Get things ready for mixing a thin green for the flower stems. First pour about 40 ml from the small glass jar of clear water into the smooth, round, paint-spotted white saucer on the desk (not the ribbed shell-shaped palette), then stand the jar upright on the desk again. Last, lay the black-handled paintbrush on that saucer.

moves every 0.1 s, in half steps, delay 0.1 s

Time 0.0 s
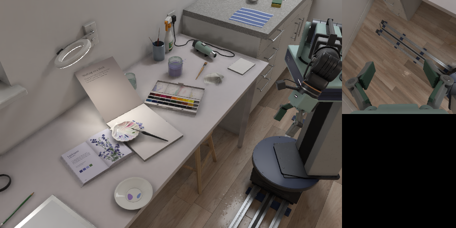C542 R592679428454585474496527596096e628638465

hold
B503504500
B509513500
B517526500
B525537501
B530543501
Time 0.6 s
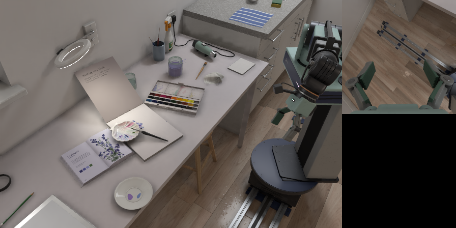C542 R587679421454585473495528596096e625638459

B532546501
B530544500
B526538500
B519528500
B511516501
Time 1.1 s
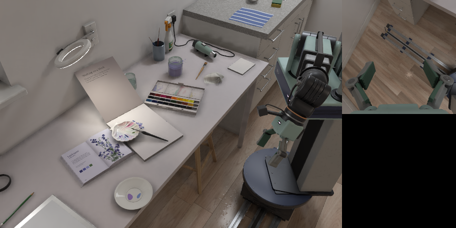C542 R570679397454585474495527596096e608638436

hold
hold
hold
hold
hold
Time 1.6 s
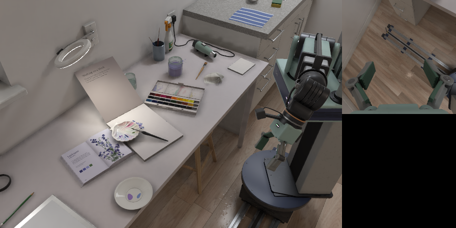C542 R569679395454585474495527596096e605638432

hold
R491500515497504500500
R481500533495510497500
R466500560491520495500
R455500582487526493500
R445502601482532491500
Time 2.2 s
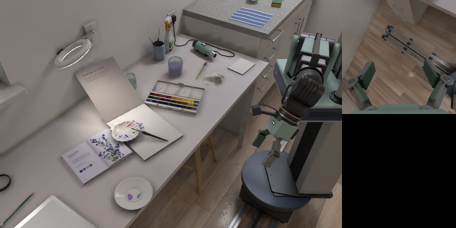C542 R566679400454585474501530595096e603638436

R439502613481536489500
R436502618481538489500
R434500619480538491500
R434500619480538491500
R434500619480540491500
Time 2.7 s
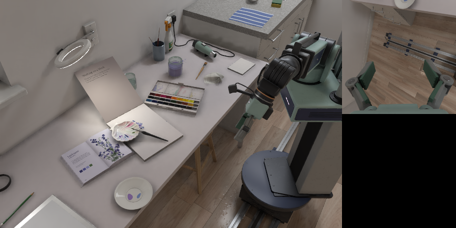C542 R553680423454585474527542587096e594639457

R434502619481540489500
R434502619481540489500
R434500619481538489500
R434500619480538491500
R433500621480538491500
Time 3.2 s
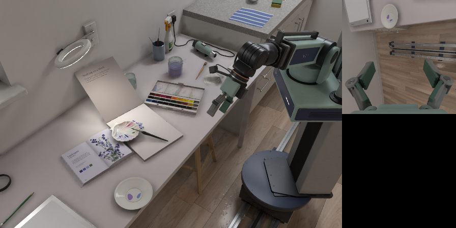C542 R539680449453585474554550568096e584640479

R433500621481540489500
R433500621481540489500
R434502619481540489500
R434502619481538489500
R434502619481538489500
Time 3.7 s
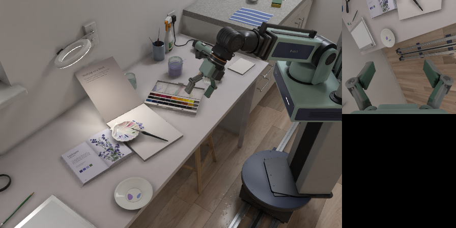C542 R526680472453585475572553544096e573640499

R434500619481538489500
R434502619480540491500
R434504619480540491500
R433506621481540489500
R434512619481538489500
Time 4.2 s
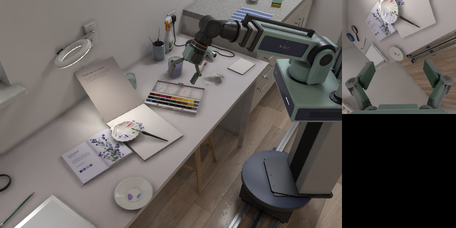C542 R510680501453584475586551510096e560640519

R434518619481538489500
R436526618481538489500
R437534617481538489500
R438540614482536491500
R439546613482536491500
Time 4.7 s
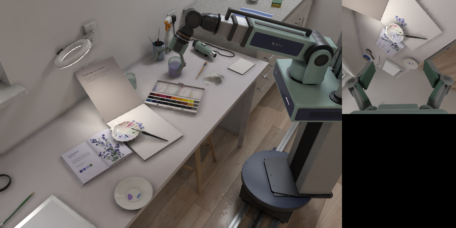C542 R496685526453585476588542478096e547643539

R440552610482536491500
R441560609484534490500
R441564606484534490500
R442570603485532491500
R445574601484532493500
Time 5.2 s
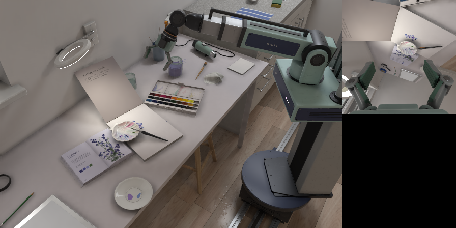C542 R482696550453585477581531451096e533651558

R446578599484532493500
R448578598485532491500
R447580597485532491500
R447580597485530491500
R447580597485530491500
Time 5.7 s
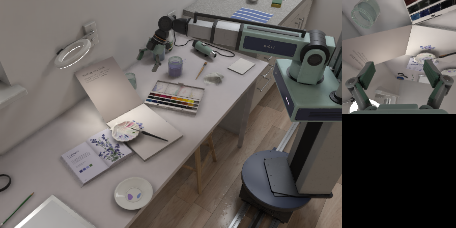C542 R470713571453585477568519430096e521665577

R447580597485530491500
R448578595485530491500
R453572589485528491500
R457564578487526493500
R466550560491520495500
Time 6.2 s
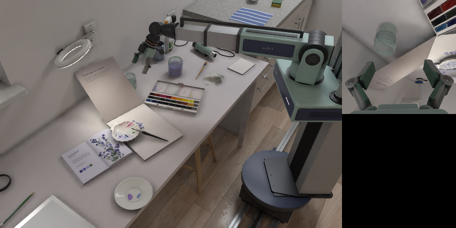C542 R459730592454586478552506415096e508680595

R477534542495514497500
R488518523496508498500
hold
hold
hold
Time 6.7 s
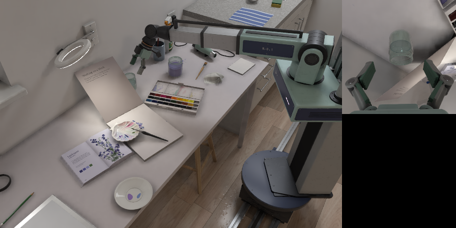C542 R454737600454586478543500410096e503686603

R495512494
R488526489
R478546482
R470558478
R467564478
